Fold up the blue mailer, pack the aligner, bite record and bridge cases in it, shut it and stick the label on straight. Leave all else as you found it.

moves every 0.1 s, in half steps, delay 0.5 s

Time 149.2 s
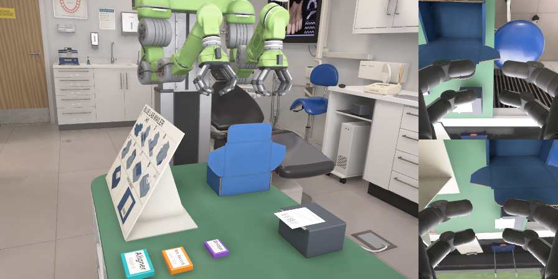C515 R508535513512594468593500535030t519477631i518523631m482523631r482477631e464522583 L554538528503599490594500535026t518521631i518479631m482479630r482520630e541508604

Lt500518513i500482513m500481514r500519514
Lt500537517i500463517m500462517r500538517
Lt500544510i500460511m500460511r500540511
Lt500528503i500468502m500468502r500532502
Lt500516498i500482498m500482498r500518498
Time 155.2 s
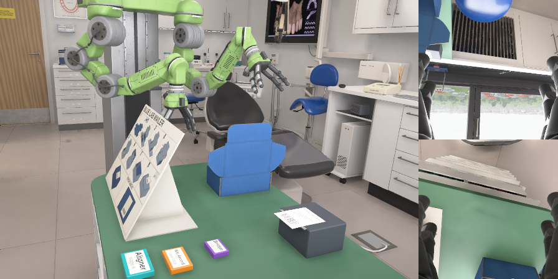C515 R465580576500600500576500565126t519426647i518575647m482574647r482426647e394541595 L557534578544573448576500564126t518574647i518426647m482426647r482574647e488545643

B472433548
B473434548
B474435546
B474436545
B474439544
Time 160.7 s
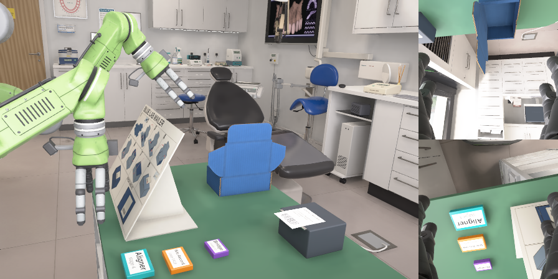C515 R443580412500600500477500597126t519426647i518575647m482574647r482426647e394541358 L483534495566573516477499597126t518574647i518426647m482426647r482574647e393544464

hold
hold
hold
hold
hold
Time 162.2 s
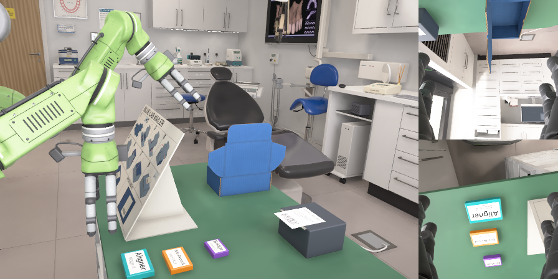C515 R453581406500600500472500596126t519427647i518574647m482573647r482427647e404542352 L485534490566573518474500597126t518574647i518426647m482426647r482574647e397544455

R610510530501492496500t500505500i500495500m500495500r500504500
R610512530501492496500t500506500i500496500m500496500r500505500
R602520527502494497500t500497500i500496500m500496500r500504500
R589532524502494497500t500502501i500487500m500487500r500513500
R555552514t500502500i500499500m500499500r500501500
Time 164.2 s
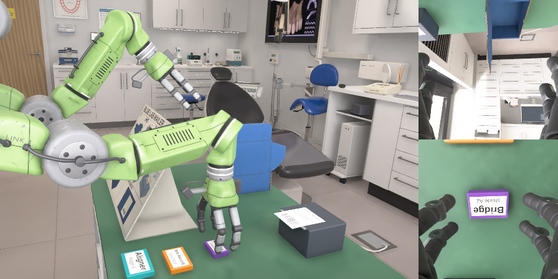C515 R508608423499600500459500591067t519460647i518543647m482542647r482457647e445542380 L485534490566573518474500597126t518574647i518426647m482426647r482574647e396543455

Rt500503499i500496499m500496499r500504499
R500500497t500508498i500487497m500487497r500512497
Rt500513497i500479495m500479495r500520495
Rt500514497i500478495m500478495r500521495
hold
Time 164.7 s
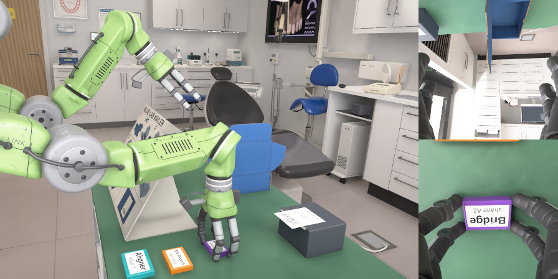C515 R508612424500600500459500591052t519465647i518534647m482534646r482465647e445543379 L485534490566573518474500597126t518574647i518426647m482426647r482574647e396543455

hold
Rm500480495r500521495
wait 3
R496464495
R490434493
R474438485500502500500
R454460475
R441480468499502502500
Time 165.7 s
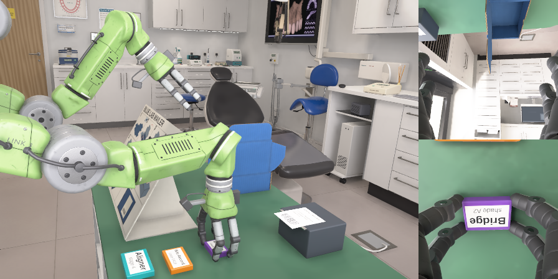C515 R508612423500600500459500591050t519466647i518532646m482532646r482466646e445543379 L485534490566573518474500597126t518574647i518426647m482426647r482574647e396543455

R437492468499504502500
R437496468
R441496468499502502500
R463496480
R486498492
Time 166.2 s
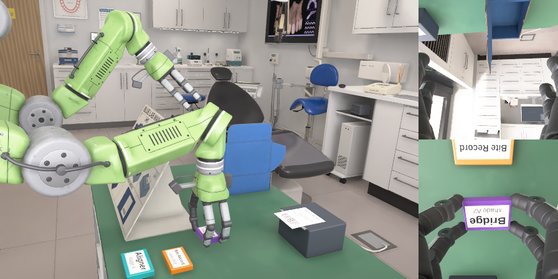C515 R500600418501600500460500592050t519466647i518532646m482532646r482466646e437545374 L485534490566573518474500597126t518574647i518426647m482426647r482574647e396543455

hold
hold
hold
hold
R491520496
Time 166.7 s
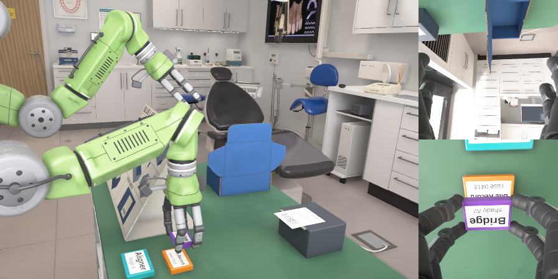C515 R488599412501600500461500592050t519466647i518532646m482532646r482466646e426548367 L485534490566573518474500597126t518574647i518426647m482426647r482574647e396543455

R483542492
R486544495
R494534498
R498518499
hold
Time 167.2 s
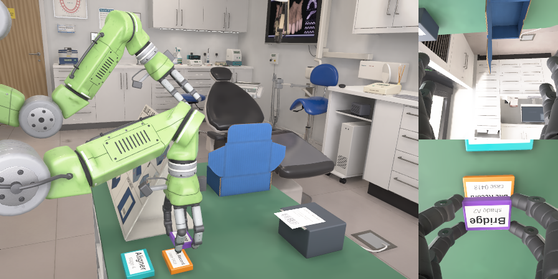C515 R488601412500600500462500592050t519466647i518532646m482532646r482466646e426548367 L485534490566573518474500597126t518574647i518426647m482426647r482574647e396543455

hold
hold
Rt500507499i500490498m500490498r500511498
Rt500499500i500499500m500499500r500501500
Ri500501500m500501500r500499500
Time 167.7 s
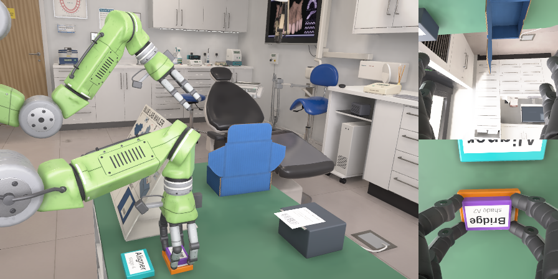C515 R486609411500600500461500592050t519466647i518532646m482532646r482466646e425551366 L485534490566573518474500597126t518574647i518426647m482426647r482574647e396543455

Rt500499500i500501500m500501500r500499500
Rt500498500i500502500m500502500r500498500
Rt500497500i500502500m500502500r500498500
Rt500492500i500509500m500509500r500492500
Rt500488500i500514500m500514500r500487500
Rt500485500i500517500m500517500r500484500
Rt500490500r500489500
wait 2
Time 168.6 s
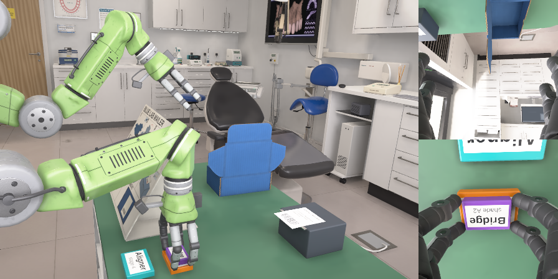C515 R486609411500600500461500592061t519460647i518537647m482537646r482461646e424551366 L485534490566573518474500597126t518574647i518426647m482426647r482574647e396543455

hold
hold
hold
hold
hold
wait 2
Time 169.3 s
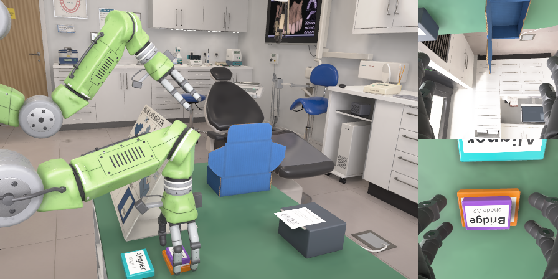C515 R486609411500600500461500592091t519446647i518553647m482553646r482446647e424551366 L485534490566573518474500597126t518574647i518426647m482426647r482574647e396543455

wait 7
R498506499
R498518499
R498520499
hold
hold
hold
Rt500507500i500495500m500494500r500505500
Rt500513500i500489500m500488500r500511500
Ri500488500m500488500r500512500
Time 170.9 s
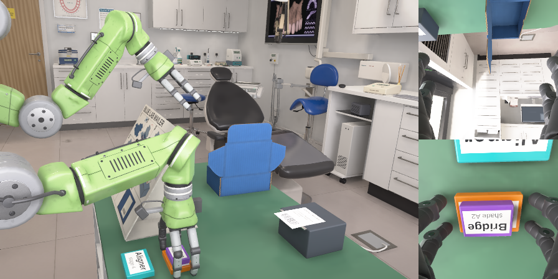C515 R486612411500600500461500592092t519446647i518553647m482553646r482446647e424552366 L485534490566573518474500597126t518574647i518426647m482426647r482574647e396543455

Rt500507500i500495500m500495500r500505500
Rt500492500m500499500
Rt500498500i500491500m500491500r500508500
Rt500505499i500483498m500483498r500517498
Rt500513499i500478497m500478497r500523497
hold
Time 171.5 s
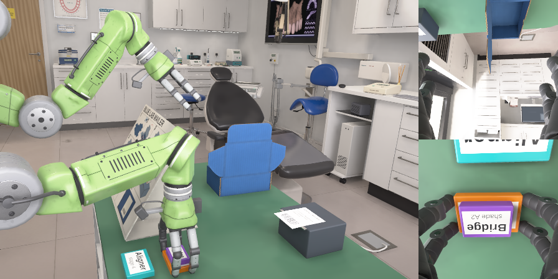C515 R486612411500600500461500592072t519456647i518545647m482544646r482456647e424552366 L485534490566573518474500597126t518574647i518426647m482426647r482574647e396543455

Rr500524497
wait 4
R497468498e500498500
R492440497e498490499
R476442495
R457458490
R444476488
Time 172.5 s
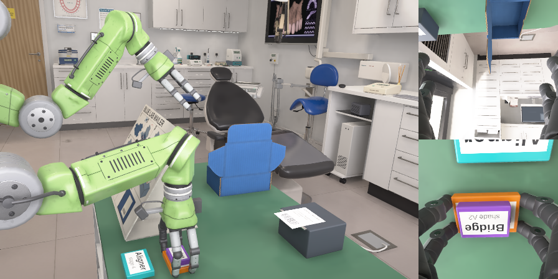C515 R486612411500600500461500592070t519455647i518541646m482541646r482455647e424552366 L485534490566573518474500597126t518574647i518426647m482426647r482574647e396543455

R440488487
R437496488
R442498487
R464498491
hold
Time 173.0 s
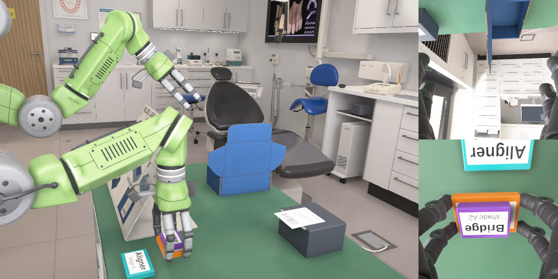C515 R480600410501600500461500592070t519455647i518541646m482541646r482455647e418551363 L485534490566573518474500597126t518574647i518426647m482426647r482574647e396543455

R497498500502500501500
hold
R498500499
R497502498
R491520496
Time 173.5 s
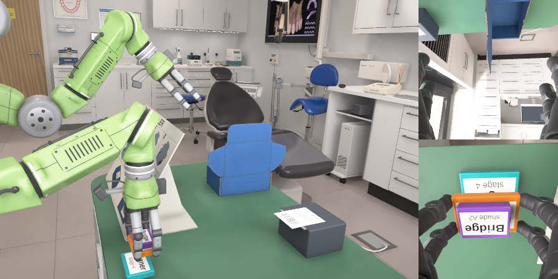C515 R467599407500600500461500592070t519455647i518541646m482541646r482455647e410551357 L485534490566573518474500597126t518574647i518426647m482426647r482574647e396543455

R485538494
R488540493
R492532497
R496518499
R498506499
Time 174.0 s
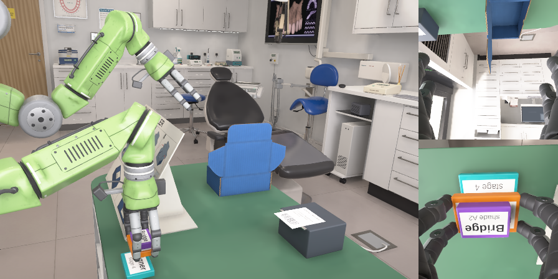C515 R467600407500600500462500592070t519455647i518541646m482541646r482455647e410552356 L485534490566573518474500597126t518574647i518426647m482426647r482574647e396543455

hold
hold
Rt500507499i500486498m500485498r500518498
Rt500502500i500495500m500495500r500506500
Rt500499500i500501500m500501500r500499500
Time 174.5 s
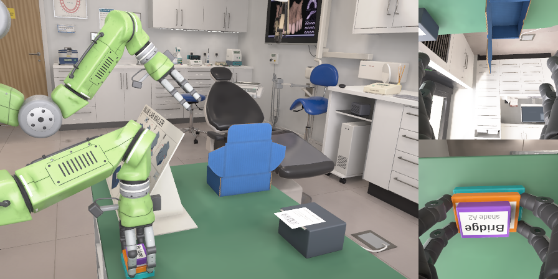C515 R465608406500600500461500592070t519455647i518541646m482541646r482455647e408554355 L485534490566573518474500597126t518574647i518426647m482426647r482574647e396543455

Rt500499500i500501500m500501500r500499500
Rt500498500i500502500m500502500r500499500
Rt500498500i500502500m500502500r500498500
Rt500495500i500507500m500507500r500495500
Rt500490500i500513500m500513500r500490500
Rt500490500i500514500m500514500r500489500
Rt500494500r500493500
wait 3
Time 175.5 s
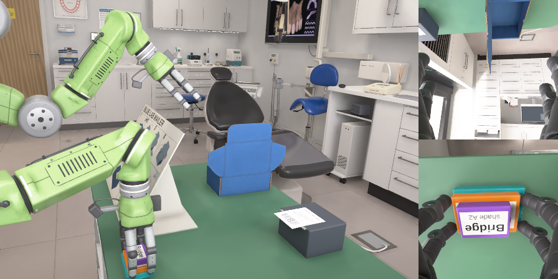C515 R465608406500600500461500592082t519449647i518547647m482547647r482450647e408554355 L485534490566573518474500597126t518574647i518426647m482426647r482574647e396543455

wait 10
R498506499
R498512499
R498514499
R498514499
R498510499
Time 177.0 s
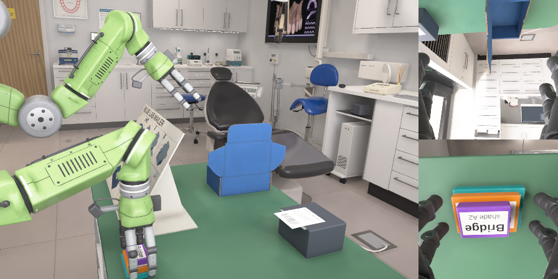C515 R465608406500600500461500592102t519441647i518559647m482559647r482441647e408554355 L485534490566573518474500597126t518574647i518426647m482426647r482574647e396543455

hold
hold
Rt500505500i500497500m500497500r500502500
Rt500511500i500492500m500492500r500508500
Rt500512500i500488500m500488500r500512500
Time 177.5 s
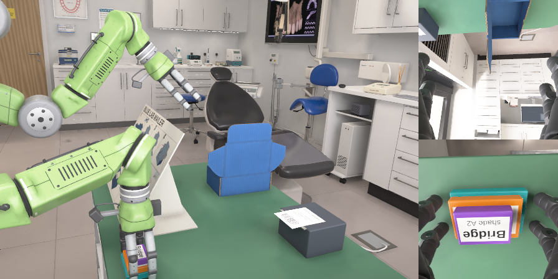C515 R465612406500600500461500592102t519441647i518559647m482559647r482441647e408555355 L485534490566573518474500597126t518574647i518426647m482426647r482574647e396543455

Rt500503500i500499500m500499500r500501500
Rt500499500i500495500m500495500r500505500
Rt500505500i500487500m500487500r500512500
Rt500513500i500477499m500477499r500523499
Rt500514499
hold
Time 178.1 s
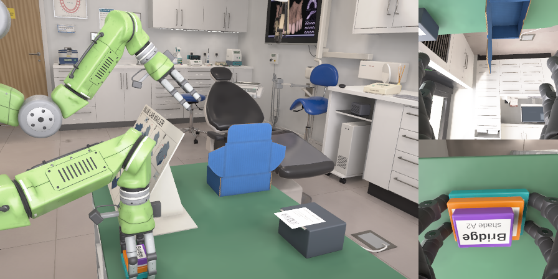C515 R465612406500600500461500592084t519451647i518551647m482551647r482449647e408555355 L485534490566573518474500597126t518574647i518426647m482426647r482574647e396543455

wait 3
R498476499
R498452499
R494440498
R485438496500504500500
R466442492500508500500
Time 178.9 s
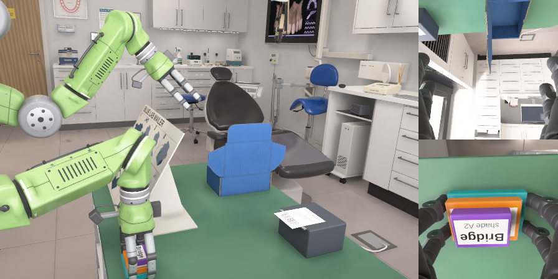C515 R465612406500600500462500592080t519452647i518547647m482547647r482451647e408555355 L485534490566573518474500597126t518574647i518426647m482426647r482574647e396543455

R446448489499512502500
R432454484499516502500e466480469
R432460484499516502500
R457476490
hold
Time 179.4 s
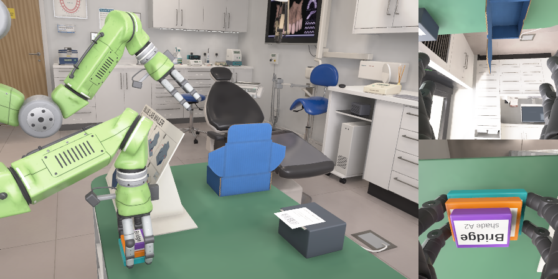C515 R463599406501600501463499593080t519452647i518547647m482547647r482451647e406550353 L485534490566573518474500597126t518574647i518426647m482426647r482574647e396543455

hold
R500498500
hold
B499503499
B498508497
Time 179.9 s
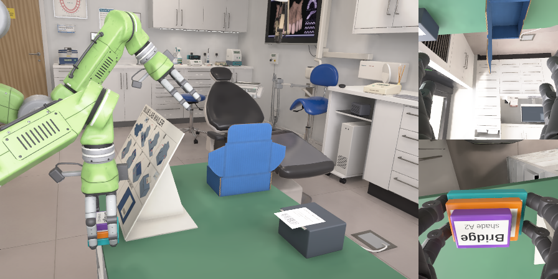C515 R449589402501600500473500596080t519452647i518547647m482547647r482451647e399546347 L485534490566573518474500597126t518574647i518426647m482426647r482574647e396543455

B496513495
B494518493
B493524490
B492529488
B490534486
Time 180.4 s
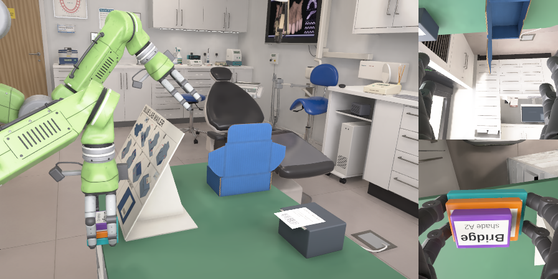C515 R449589403500600500474500596080t519452647i518547647m482547647r482451647e398545348 L485534490566573518474499597126t518574647i518426647m482426647r482574647e396543456

R499500502500502500500 B488538485
B487542483
R496498502 B487547481
B486551480
B484554478
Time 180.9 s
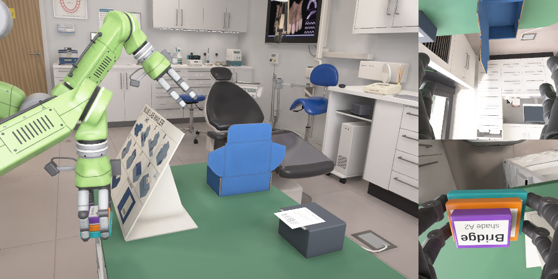C515 R442589411500600500477500597080t519452647i518547647m482547647r482451647e389545359 L482534497566573516477499597126t518574647i518426647m482426647r482574647e391543467

B483557477
B483560476
B483562475
B482565474
B481566473
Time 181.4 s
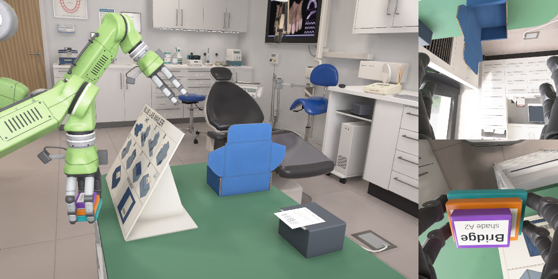C515 R430589428500600500485500599080t519452647i518547647m482547647r482451647e373545382 L476534511567573511484499599126t518574647i518426647m482426647r482574647e382543489

B481567473
B481568473
B481568473
B481568472
B481568473
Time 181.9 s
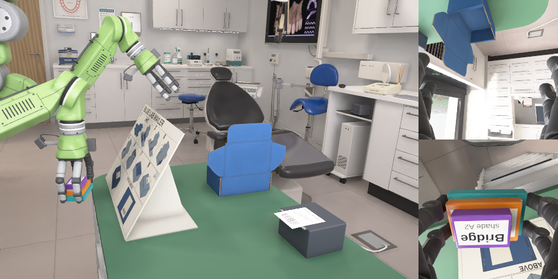C515 R416589453500600500494500600080t519452647i518547647m482547647r482451647e354545412 L469534531568573505494499600126t518574647i518426647m482426647r482574647e374543518

B481566474
B481565474
B482563474
B483561475
B484557477
